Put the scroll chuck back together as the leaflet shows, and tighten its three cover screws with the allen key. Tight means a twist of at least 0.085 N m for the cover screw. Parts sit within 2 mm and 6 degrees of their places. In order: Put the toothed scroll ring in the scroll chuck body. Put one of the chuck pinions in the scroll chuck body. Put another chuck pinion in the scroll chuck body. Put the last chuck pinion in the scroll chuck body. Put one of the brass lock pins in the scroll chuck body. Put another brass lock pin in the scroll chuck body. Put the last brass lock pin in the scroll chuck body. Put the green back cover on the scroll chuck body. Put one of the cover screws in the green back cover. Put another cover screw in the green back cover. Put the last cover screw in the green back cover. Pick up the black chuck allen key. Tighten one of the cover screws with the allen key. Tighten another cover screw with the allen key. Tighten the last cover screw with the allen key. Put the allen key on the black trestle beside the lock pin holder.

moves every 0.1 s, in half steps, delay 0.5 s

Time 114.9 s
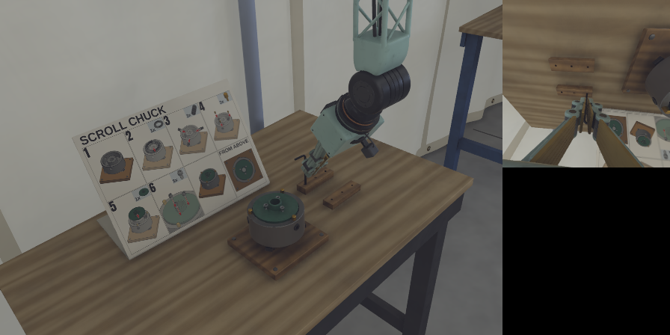C534 R528663490467582546419500442004e562476448

R500514500
R500512500
R500508500
hold
R500500500
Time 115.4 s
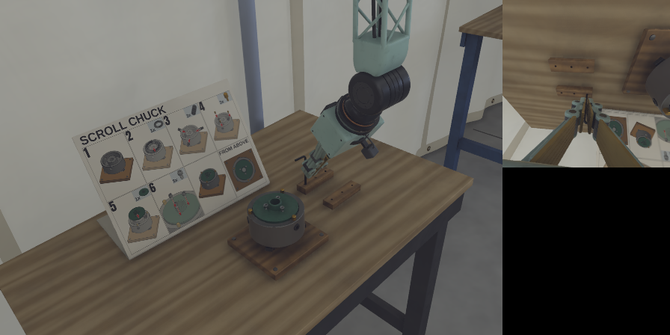C534 R528665490467582546419500442004e562477448

hold
R500500500500500500520
hold
hold
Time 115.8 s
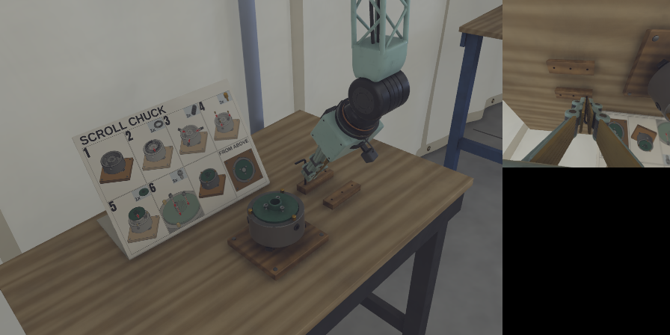C534 R528666490467582546419500442004e560479449

hold
hold
hold
hold
